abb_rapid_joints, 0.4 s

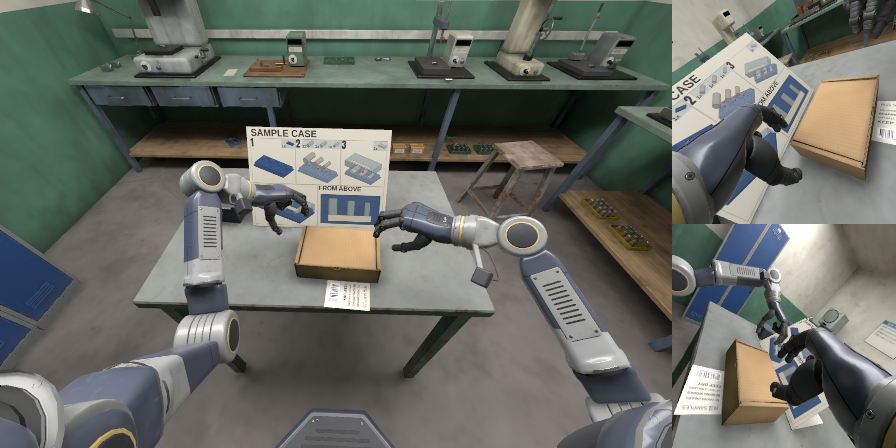R joints 67 48 -73 104 100 -58 -49, 472 -101 167, 24 53 -82, 34 74 58, 40, tips 15 19 124, 24 74 126, 6 74 125, -10 41 66, -22 39 60. L joints 10 42 0 80 45 -96 -39, 571 137 117, 0 -26 -96, -67 72 -20, 70, tips 15 -4 124, 23 -89 125, 7 -89 125, -10 -40 66, -21 -39 59. Torso joints 552. Base. Camera 114 2 594, 69 2 -73, 3 -100 0
T_ROB_R: MoveAbsJ [67.0,48.0,-73.0,104.1,100.2,-57.7,-48.7], vmax, fine, tool0;
T_ROB_R: g_MoveTo 39.9;
T_ROB_R: Set_thumb [14.6,19.3,123.9];
T_ROB_R: Set_index [24.0,74.0,125.5];
T_ROB_R: Set_middle [6.3,74.5,125.1];
T_ROB_R: Set_ring [-9.9,40.7,65.6];
T_ROB_R: Set_little [-21.7,39.2,59.8];
T_ROB_L: MoveAbsJ [9.9,42.1,-0.1,80.1,45.0,-95.8,-38.8], vmax, fine, tool0;
T_ROB_L: g_MoveTo 70.2;
T_ROB_L: Set_thumb [15.1,-3.9,124.2];
T_ROB_L: Set_index [23.2,-88.8,125.1];
T_ROB_L: Set_middle [6.5,-89.5,125.1];
T_ROB_L: Set_ring [-9.6,-40.5,66.0];
T_ROB_L: Set_little [-21.1,-38.5,59.2];
Set_torso [552.5];
Set_base [0.0,0.0,0.0];

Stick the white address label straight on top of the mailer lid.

T_ROB_R: MoveAbsJ [67.0,48.0,-73.0,104.2,100.2,-57.7,-48.7], vmax, fine, tool0;
T_ROB_R: g_MoveTo 39.5;
T_ROB_R: Set_thumb [14.7,19.8,124.3];
T_ROB_R: Set_index [24.0,74.1,125.5];
T_ROB_R: Set_middle [6.3,74.5,125.0];
T_ROB_R: Set_ring [-9.9,40.7,65.2];
T_ROB_R: Set_little [-21.2,39.8,59.6];
T_ROB_L: MoveAbsJ [7.2,45.1,-1.9,66.7,46.1,-90.0,-47.4], vmax, fine, tool0;
T_ROB_L: g_MoveTo 70.3;
T_ROB_L: Set_thumb [15.3,-4.3,124.1];
T_ROB_L: Set_index [23.2,-88.5,125.1];
T_ROB_L: Set_middle [6.5,-89.1,125.1];
T_ROB_L: Set_ring [-9.6,-40.5,65.8];
T_ROB_L: Set_little [-20.7,-38.6,59.0];
Set_base [0.0,0.2,0.0];
